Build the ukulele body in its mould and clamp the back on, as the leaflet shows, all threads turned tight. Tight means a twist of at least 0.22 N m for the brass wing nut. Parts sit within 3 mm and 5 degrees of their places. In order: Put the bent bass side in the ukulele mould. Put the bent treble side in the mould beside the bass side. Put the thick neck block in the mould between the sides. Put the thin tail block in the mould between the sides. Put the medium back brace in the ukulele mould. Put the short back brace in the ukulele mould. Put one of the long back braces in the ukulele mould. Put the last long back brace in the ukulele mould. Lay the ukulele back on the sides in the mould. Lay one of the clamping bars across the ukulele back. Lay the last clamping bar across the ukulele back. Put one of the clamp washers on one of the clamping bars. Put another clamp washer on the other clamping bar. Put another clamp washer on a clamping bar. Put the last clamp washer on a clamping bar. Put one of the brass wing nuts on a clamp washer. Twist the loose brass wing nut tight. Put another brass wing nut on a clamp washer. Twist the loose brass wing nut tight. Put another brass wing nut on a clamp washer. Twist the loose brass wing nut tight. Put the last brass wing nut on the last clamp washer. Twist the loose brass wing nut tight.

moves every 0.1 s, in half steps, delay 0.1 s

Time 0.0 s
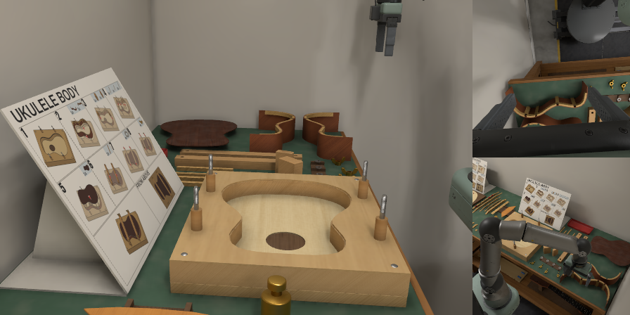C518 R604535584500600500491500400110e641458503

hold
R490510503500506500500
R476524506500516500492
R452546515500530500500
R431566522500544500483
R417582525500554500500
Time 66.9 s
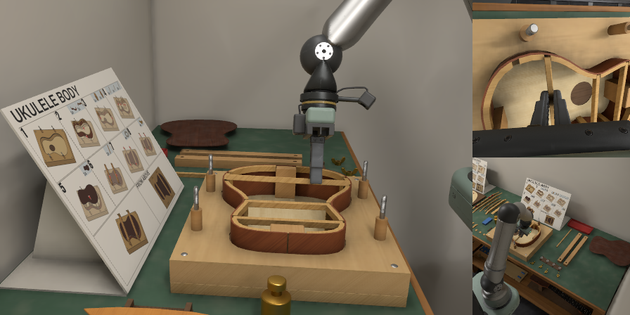C518 R540581455496594467492466406007e607466496

R498504499517500500500
R498504499520500499500
R499504502522500497500
R499504502522500497500
R500506500520500499500
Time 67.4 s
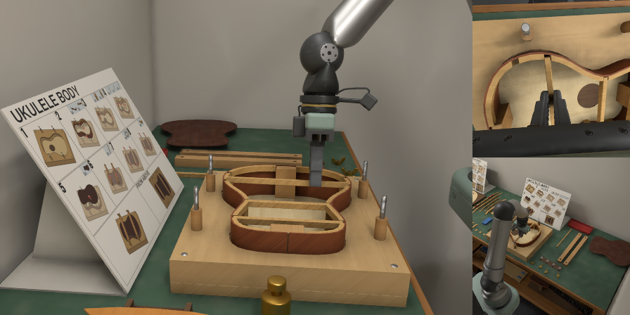C518 R540582455498599483491483402007e606466490

R500508500520500499500
R500508500520500499500
R500504500515500499500
R500502500509500499500
hold
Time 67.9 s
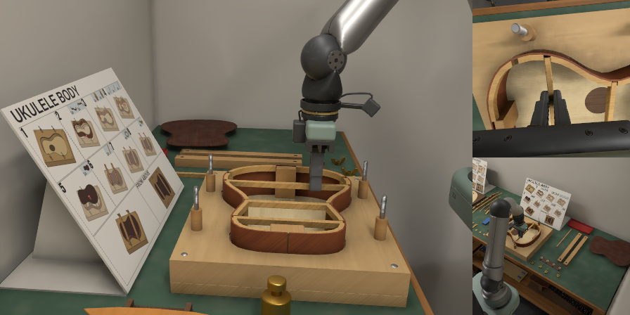C518 R540583455500600499491499400007e604467483

hold
R500502500500500500510
R500502500500500500505
hold
hold
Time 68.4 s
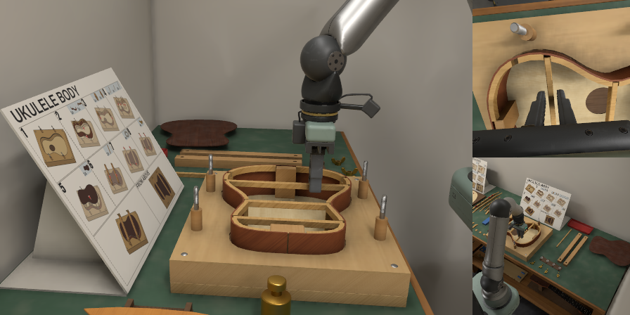C518 R539584455500600500491500400012e604467482

hold
hold
R500482500
R497462503
R486446521
R472444543
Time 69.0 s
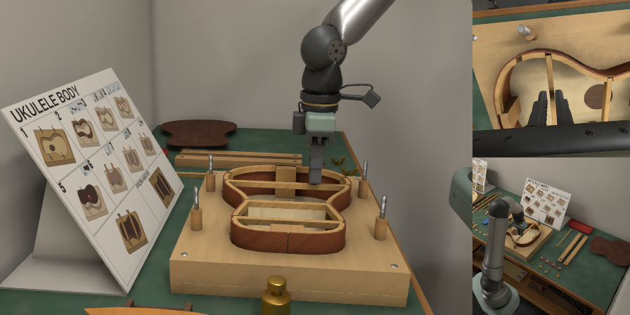C518 R539578456500600500491500400012e606466483

R457468572
R444498590
R439512599
R439512599500500500503
R439512599
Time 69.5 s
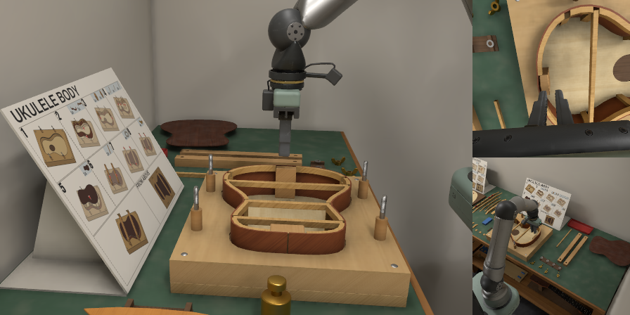C518 R525574478500600500491500400012e603467490

R439512599e456532546
R439512599
R439512599
R440518595
R444528590500500500503
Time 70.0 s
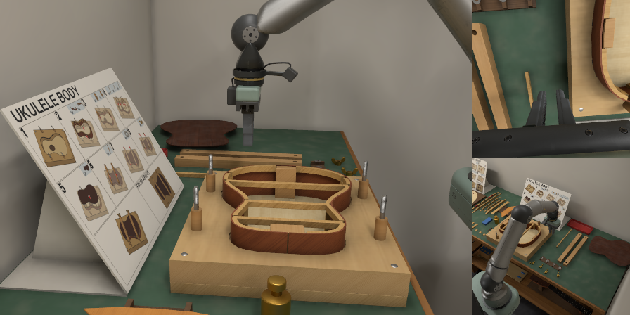C518 R509577505500600500491500400015e591477502

R459554566
R476576538
R490570516
R499550504
R501524498
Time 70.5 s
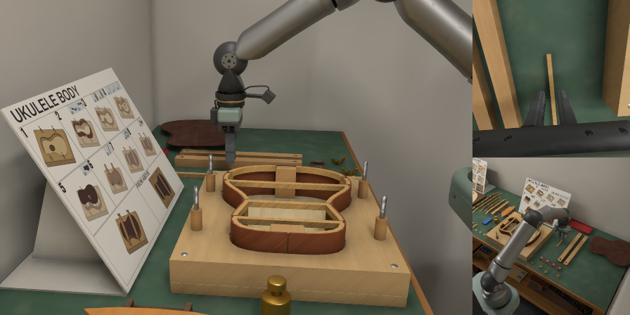C518 R501592518501600500491500400018e580489509

hold
R500500500
hold
hold
R500514500
R500528500
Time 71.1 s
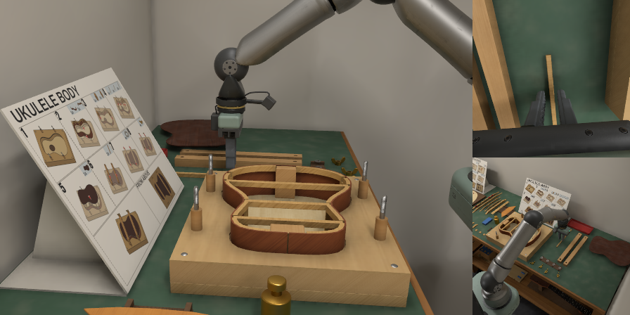C518 R501594518500600500491500400018e579490510

R500536500500502500500
R500532500
R500518500
R500506500502500501482
hold
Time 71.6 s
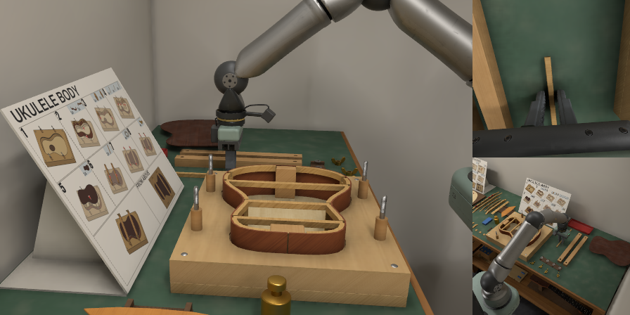C518 R501602518500600500490500401018e576494510

R500500500500500500500
hold
hold
hold
R500482500
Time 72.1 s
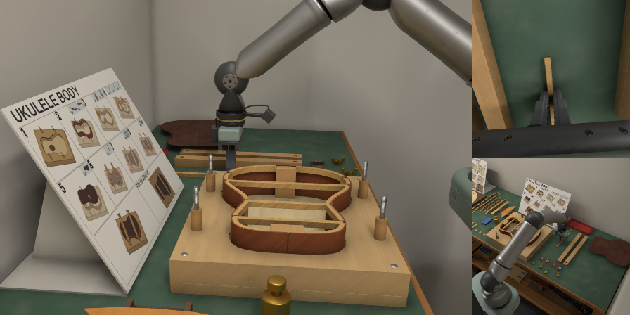C518 R501602518500600500490500401007e576493510

R500458500
R500428500
R501406498
R505390493498500499500
R512390483
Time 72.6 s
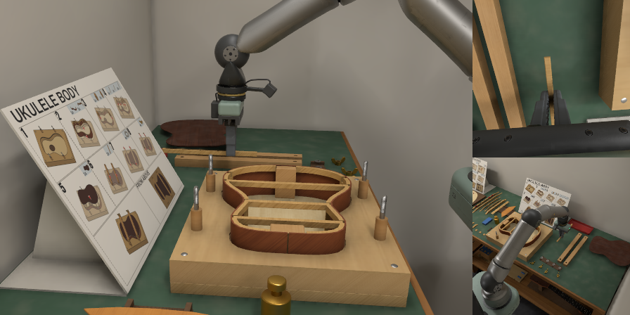C518 R501584518500600500490500401007e581487508

R533416456491500501500
R554450428485498501500
R568480412482498502500
R571500402482500502500
R574510401480500501500
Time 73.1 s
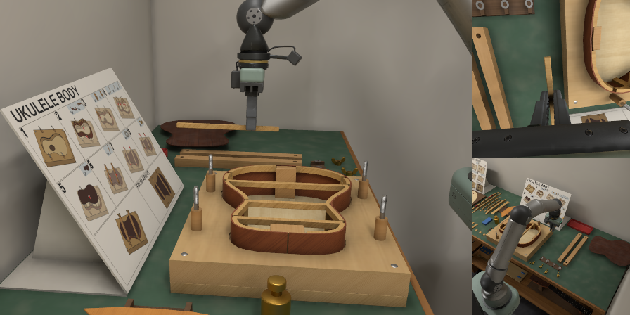C518 R514568501498599489491489401007e596474504

R573512403480498501500
R572510405480498501500
R573510403480500501500
R569516410482500502500
R560522422485498501500
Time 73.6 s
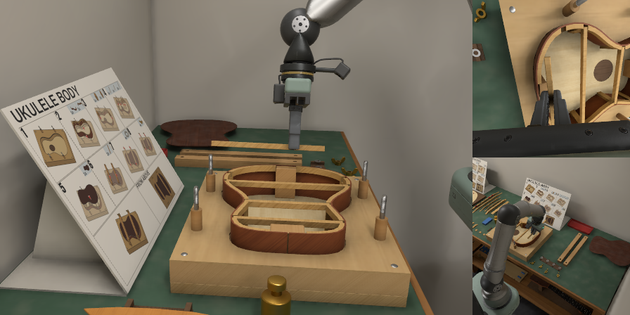C518 R534571474496596472492472404007e609465499

R537530452489498500500
R513534481
R501524496
hold
hold
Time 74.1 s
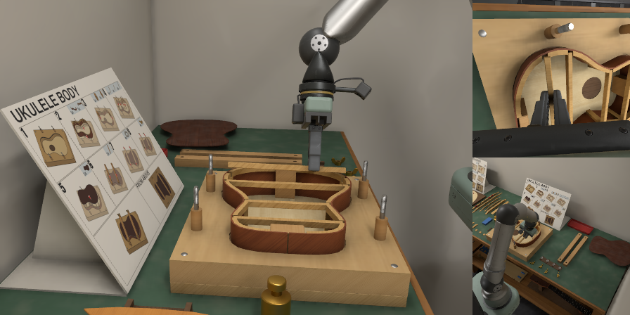C518 R540578465496594466493466406007e610464498

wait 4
R500502500
R499506502
R499510502
R499510502
R500506500
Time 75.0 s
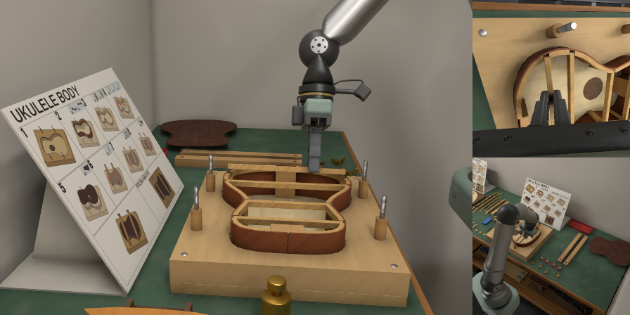C518 R540579465496594466493466406007e610465498

R503504499
hold
R503502499498502499500
R502502501501502498500
R499504502505502498500
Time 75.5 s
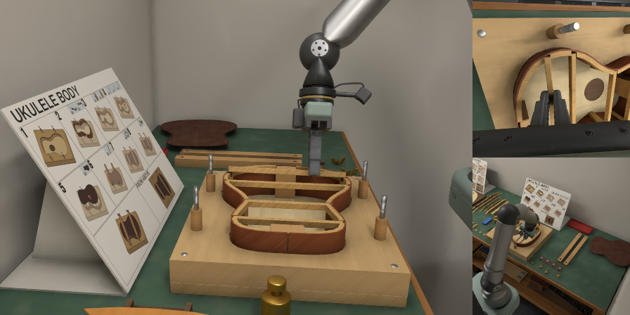C518 R541581465496594466492466406007e609465498

R499504502511502498500
R500504500518502498500
R500504500520500499500
R499504502520500499500
R499504502520500497500
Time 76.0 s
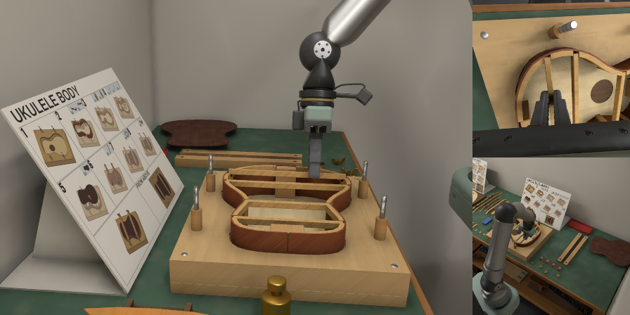C518 R540582465497597477490477403007e608465494

R499506502520500497500
R500508500520500499500
R500506500522500499500
R500506500516500497500
R500502500507500498500
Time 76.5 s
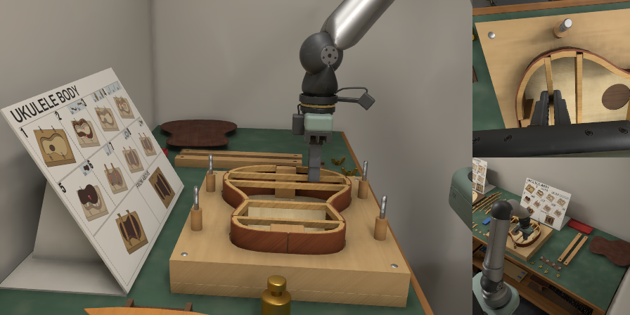C518 R540583465499600497490497401007e607465487

R500502500502500501500
hold
hold
R500502500500500500510
R500502500500500500505
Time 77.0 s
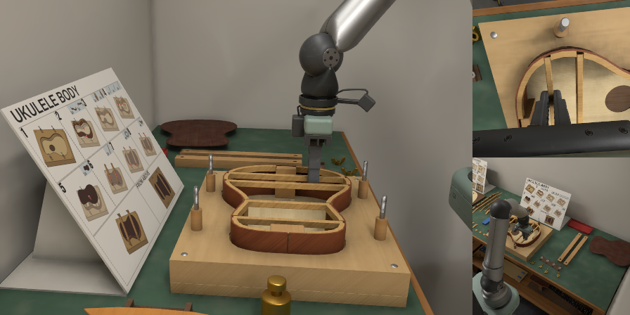C518 R540583465500600500490500400007e606466485

hold
hold
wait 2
R500480500
R498458506499502502500
R491444531501512509500
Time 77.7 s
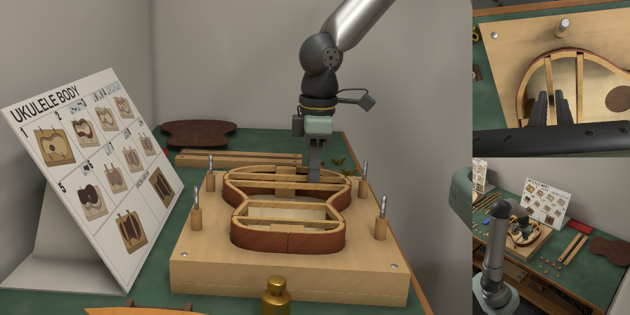C518 R540582465500600500490500400012e607465485

R482444562505524515503
R473466592506536524500
R466492613504544529506
R464504623503546533500
R464504623500546534504
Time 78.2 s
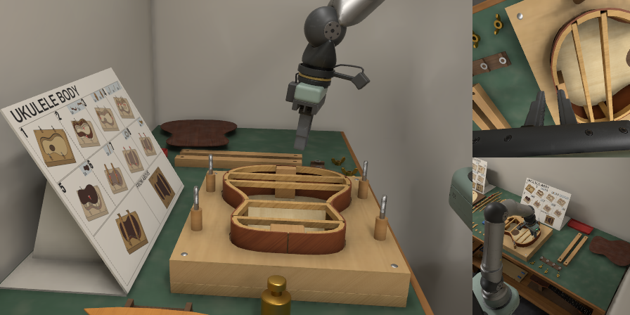C518 R535572485484598506465500406018e617461488

R465502621498546535500
R464502623495544537504
R466502624493544538500
R466502624490544539504
R465500621488540540500
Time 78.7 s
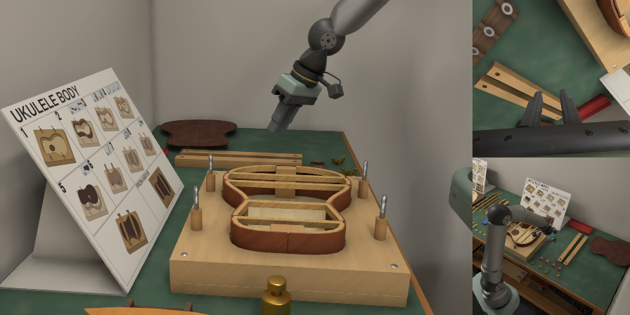C518 R525572519457589516432479430026e617461494

R465500621487538542503
R468500618486536540500
R469500610484532539504e496526594
R468498612481530540500e501534603
R467500616476530542504e506544613
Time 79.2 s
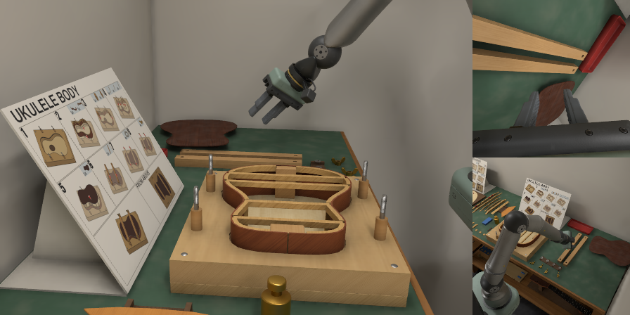C518 R516572551434571525426445461037e614466514

R465498621476530544500e514556622
R465498621473528546504e520568626
R467500622472524547500e527580627
R467504620472520547504
R473530599476516538500
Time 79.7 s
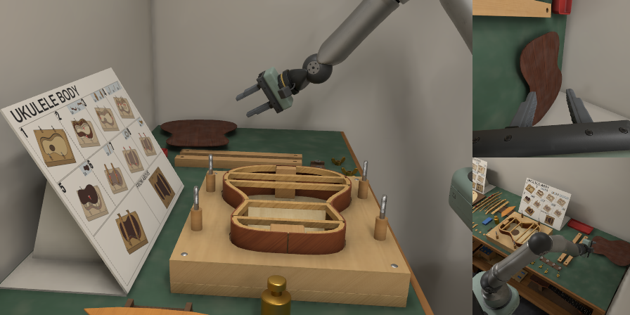C518 R507572584417547531450414496045e618482546

R483566566484510526500
R488574532492504516500
R494560511
R500534500499500502500
R501514498
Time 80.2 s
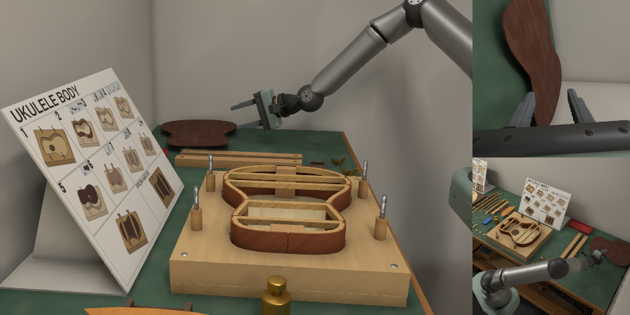C518 R503586600411532533470405511049e620505566

hold
hold
hold
R486506503
R473512509
R459520513
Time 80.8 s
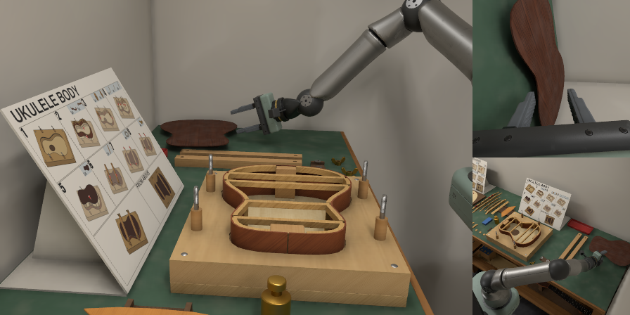C518 R502588600411532533470405511049e619507567

R453522517
R459520515
R471514511
R483506505
R495504502500500500460
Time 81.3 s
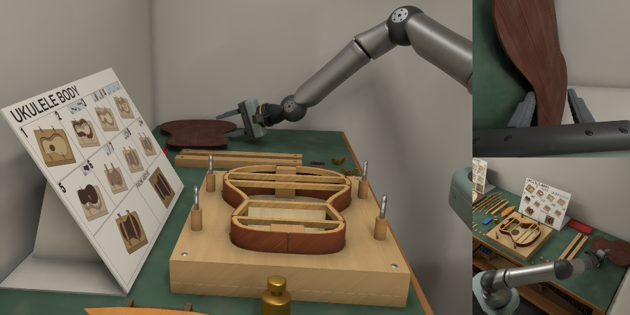C518 R492593604411532533470405511049e612516568

R502500501500500500460
R502498501500500500465
R500498500
hold
hold
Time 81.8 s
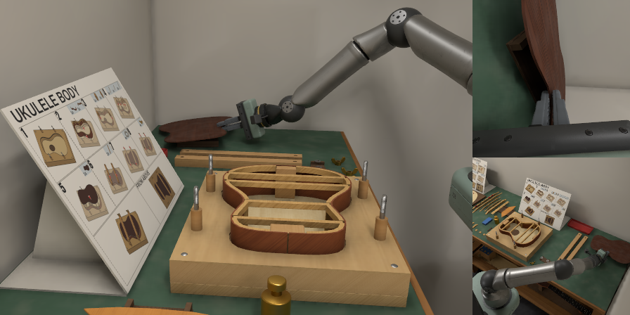C518 R491593604411532533470405511005e611517568

hold
R500482500
R500456500
R501424498
R502402494
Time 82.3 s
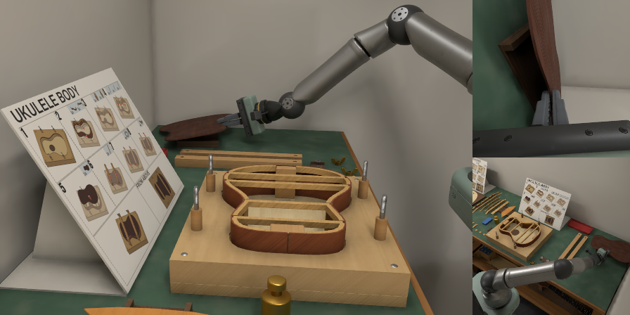C518 R491588604411531533470405511003e612514567

R508392471501502498500
R517402442
R524436409502502501500
R533470391503502503500
R534488383505502504500
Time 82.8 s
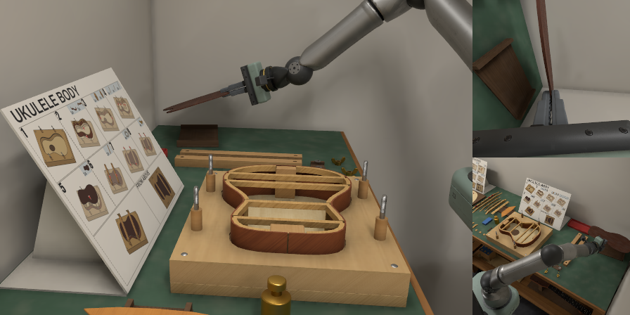C518 R495564592412533534469405511002e616491553

R534492381503502503500
R534492381504502501500
R535492379504502501500
R535492379505502504500
R534492381505502504500
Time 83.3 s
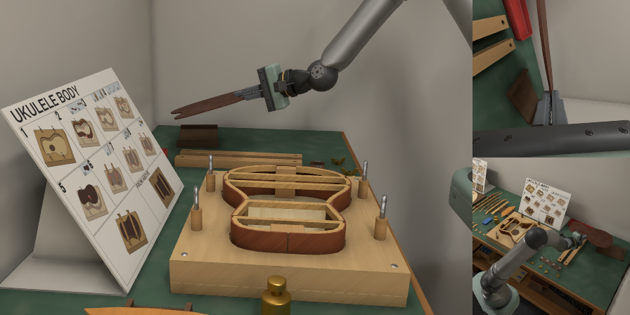C518 R505561560412530537471405509002e615475535

R534494381503502503500
R535492379503502503500
R533492378504502501500
R533492378504502501500
R535492379505502504500
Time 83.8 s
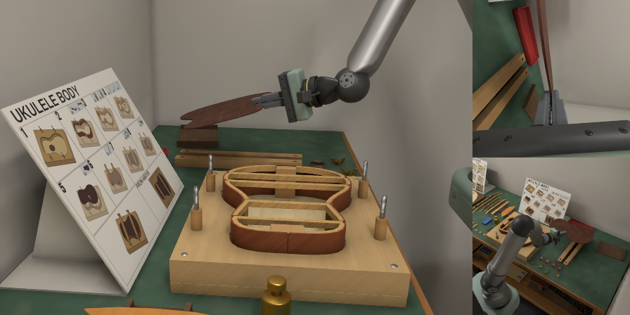C518 R514559527412527540474404506002e613468517

R535492379505502504500
R534492381503502503500
R533492378503502503500e474504454
R533492378e466510458
R533492378504502501500
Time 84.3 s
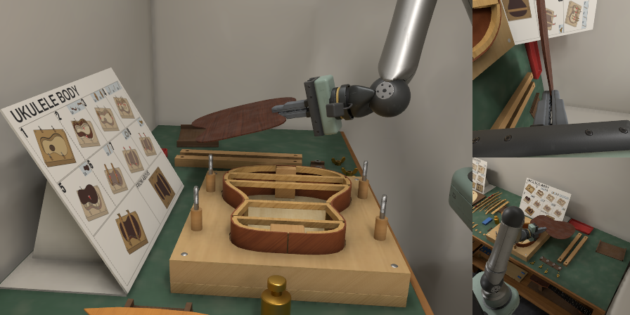C518 R524557494413523543476403503002e608466503

R535490379505502504500
R535492379505500504500
R535492379503500503500e451528440
R534494381503502503500e449534435
R531502384504502501500e458536421
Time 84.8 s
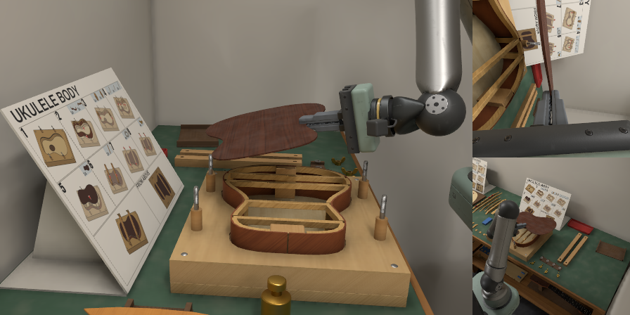C518 R534555461413520546478402501002e597471488

R530514394504502501500e481528400
R522540427503500503500e489528400
R512562462e485534418
R502564488e478536448
R501550496e483528464
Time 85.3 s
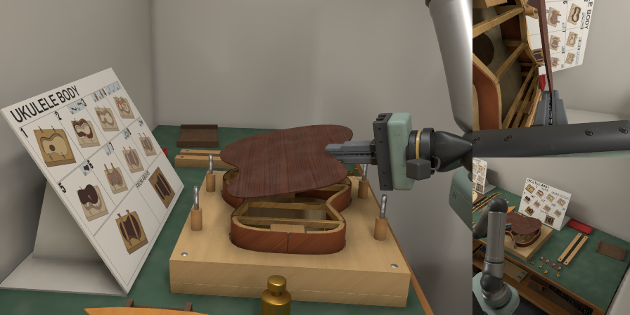C518 R541563438414517548479402498002e590480464

R500526500e492514480
Re500504494
R501500503
hold
hold
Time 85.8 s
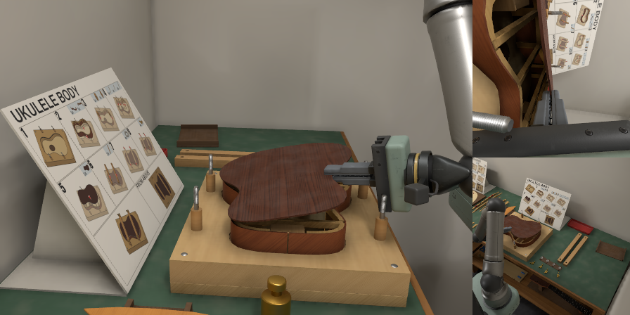C518 R541570438414518547479402498002e588484459

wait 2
R500504500
R501508498501502503500
R501510498
R501508496502500501500e504504484
R501504498e507498486
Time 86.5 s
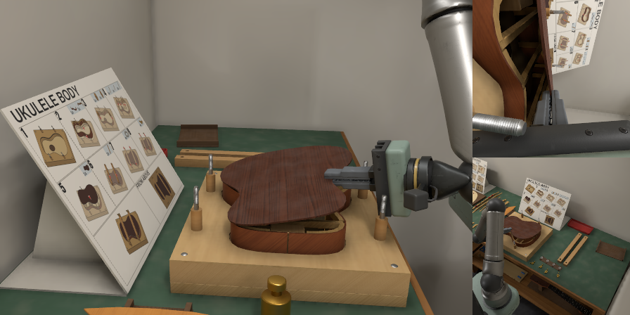C518 R541572438414517548480402498002e586485458

hold
hold
hold
R500500500500500500512
hold
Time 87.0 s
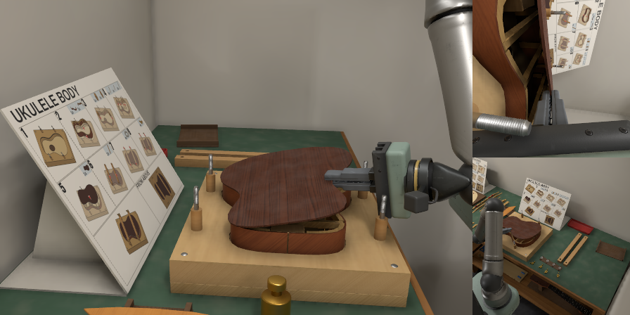C518 R541572437414517548480402498003e587485456

hold
hold
R500500500499500497500
R503504499491502490500
R504508499483504481500
R506512500480506474500
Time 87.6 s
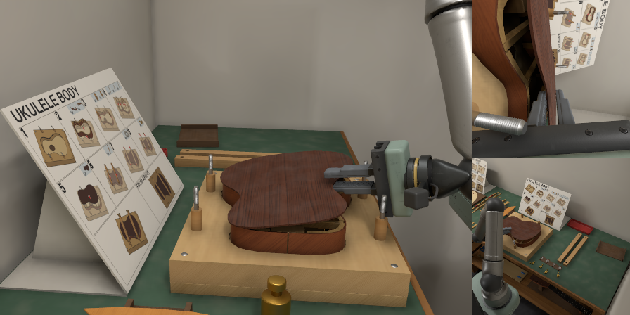C518 R541573437415523548475403503014e588484458

R507518498477504470500
R508518496478502473500
R507516498481502481500
R507516498486502486500
R505516498488500491500
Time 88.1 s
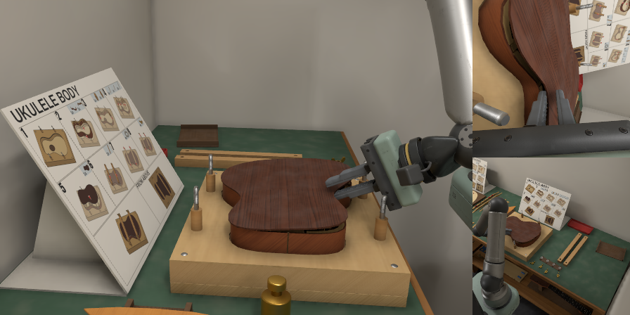C518 R543577437425550543455413521014e591477467

R504512499492500497500
R503510499496500501500
R503506497
R505502498499500502500
R510496495
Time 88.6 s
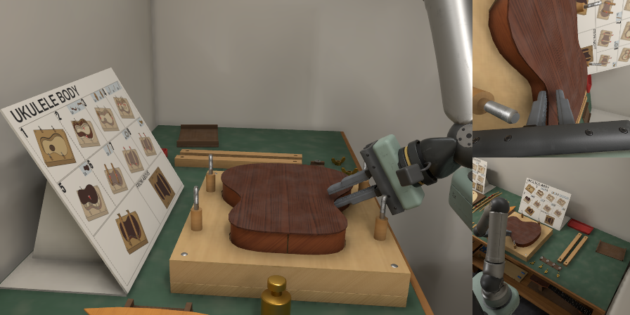C518 R544580436426554541453416526014e591477469

R513494492
R513486492
R513480494
R508486496
hold
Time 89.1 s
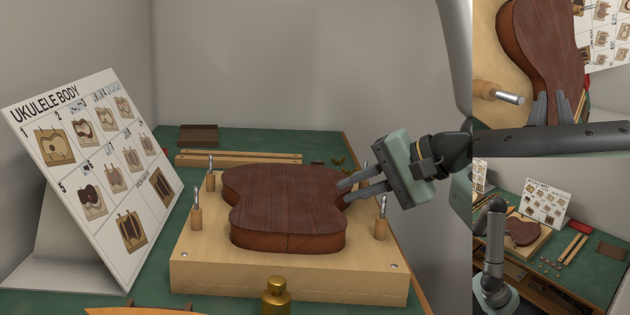C518 R548576434426553540454415526014e594476468

hold
hold
R500480500
R495460502500498500500e529476525
R471444511499490504500e540466542
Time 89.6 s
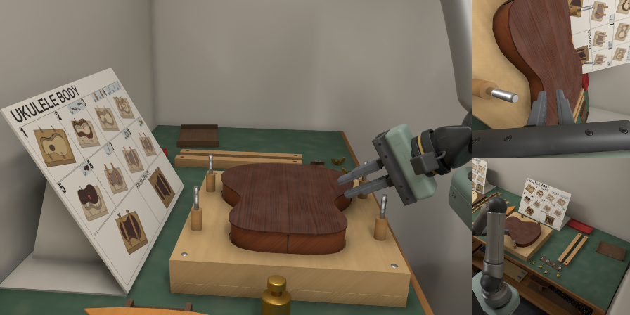C518 R548573434426553540453415526014e595474468

R440444519498478506500
R413466530499466508500
R395494539501456509504
R388508547504450506500
R396512554510448502503
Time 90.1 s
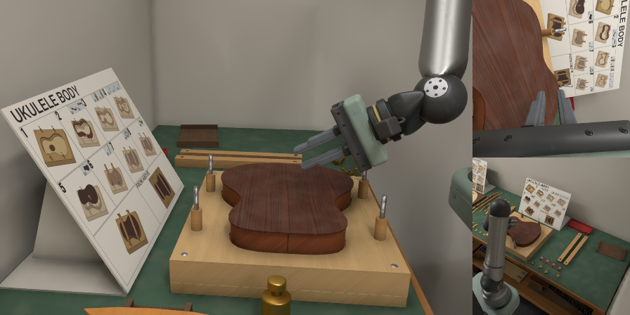C518 R526565442414548517453412512018e604467481

R408514567519446494500e496504575
R418516579526446486504
R436516596533448480500
R451518606539454476500
R464518617542462473500
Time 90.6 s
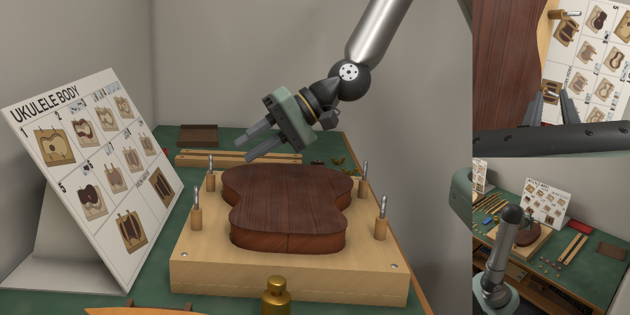C518 R504569463420558488448421468025e604468499

R474516620544470471505
R484514622543472469500
R491512620539470467500
R498512625539468463500
R506514625536466458504
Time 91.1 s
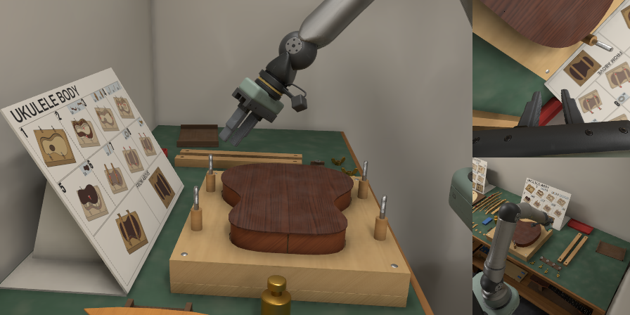C518 R499573497443582495447458426030e604468495

R511514623530460453500
R515516622524454451503
R519518618516450450500
R522522606509452452500
R518552579505462463500
